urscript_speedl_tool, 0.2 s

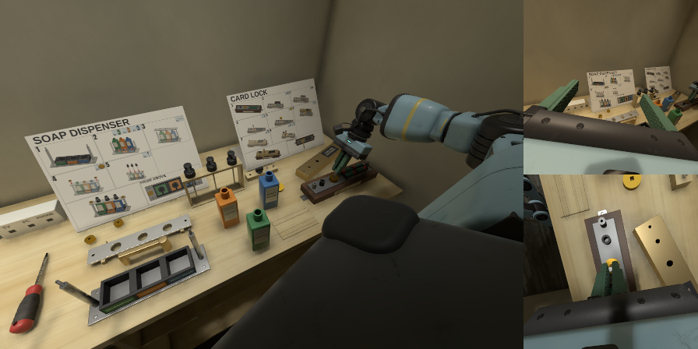R 267 469 547, -32 93 -16, -45 1 89, 7. L -459 139 -2, -4 7 100, 99 14 3, 110. Base. Head -43 42. Camera 560, 0 67 74, 100 0 0

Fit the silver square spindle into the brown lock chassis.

speedl(in_tool([0.020, -0.001, -0.057, 0.00, 0.00, 0.00]), a=5) # right
rq_move(243) # right
speedl(in_tool([0.000, 0.000, 0.000, 0.00, 0.00, 0.00]), a=5) # left
rq_move(0) # left
set_base([0.000, 0.000, 0.00])
set_head([0.00, 0.00])
